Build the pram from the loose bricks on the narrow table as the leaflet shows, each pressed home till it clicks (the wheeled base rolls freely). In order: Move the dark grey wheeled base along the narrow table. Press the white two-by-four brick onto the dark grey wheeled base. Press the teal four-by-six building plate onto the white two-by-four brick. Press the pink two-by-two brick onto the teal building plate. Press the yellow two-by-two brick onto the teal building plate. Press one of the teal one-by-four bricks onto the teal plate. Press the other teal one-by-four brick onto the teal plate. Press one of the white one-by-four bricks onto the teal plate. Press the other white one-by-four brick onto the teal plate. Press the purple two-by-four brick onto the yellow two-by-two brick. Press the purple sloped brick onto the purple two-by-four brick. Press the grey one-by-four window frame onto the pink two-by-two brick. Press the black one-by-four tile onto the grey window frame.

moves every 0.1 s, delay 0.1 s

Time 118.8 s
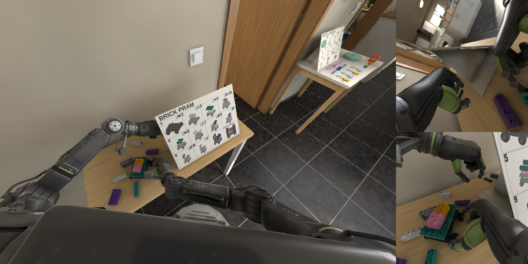C554 R441658311427568506509501600054t519499624i515593625m506544573r490541565l478540559e548621266 L449643355516593534404522485019t515477624i515429626m506457575r490460566l478461560e392602271

L524504544494491494500
L526505543494490497500
L527505543494488500500
L528504542494487501500
L529503541494487501500
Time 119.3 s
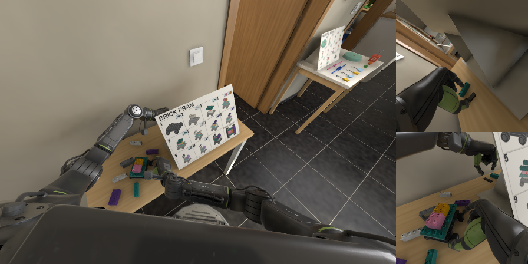C554 R441658310427568506509501600054t519499624i515593625m506544573r490541565l478540559e548621265 L463647378518595524410526465019t515477624i515429626m506457575r490460566l478461560e413603292

L524503534495489500500
L518502526496492500500
L508501514499495500500
L502499504
R500501499
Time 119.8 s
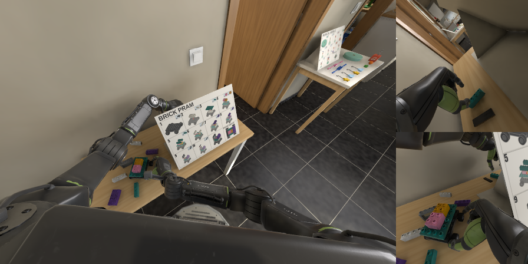C554 R440658310427568506509501600054t519499624i515593625m506544573r490541565l478540559e548621265 L472649392515597519416523451019t515477624i515429626m506457575r490460566l478461560e425599301

hold
hold
hold
hold
hold
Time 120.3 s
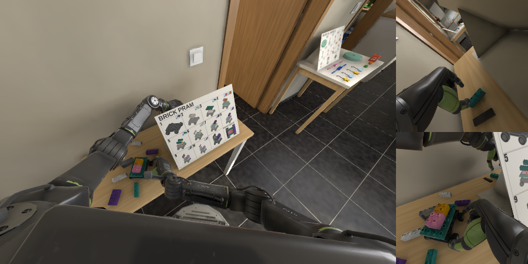C554 R440658310427568506509501600054t519499624i515593625m506544573r490541565l478540559e548621265 L472649392515597519416523451019t515477624i515429626m506457575r490460566l478461560e425600301

hold
L502510496
L502521494499499500500
L502523495
L501518498
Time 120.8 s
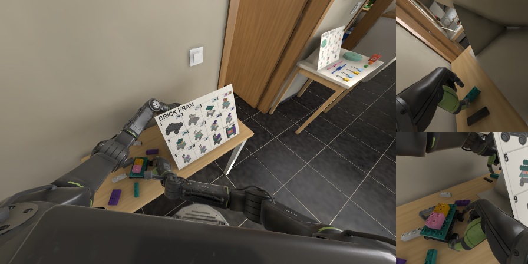C554 R440658310427568506509501600054t519499624i515593625m506544573r490541565l478540559e548621265 L473656390515597519417522450019t515477624i515429626m506457575r490460566l478461560e427601300

L501512499
L500506499
L500502499
hold
hold
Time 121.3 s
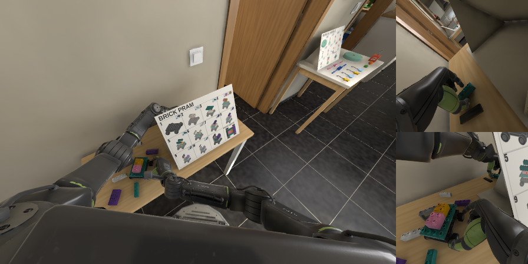C554 R440658310427568506509501600054t519499624i515593625m506544573r490541565l478540559e548621265 L473660390515597519417522450019t515477624i515429626m506457575r490460566l478461560e429602300

Lt500496501i500507500
hold
Lt500495500i500507499
Lt500494500i501507500
Lt500494500i501506500
Li501505500
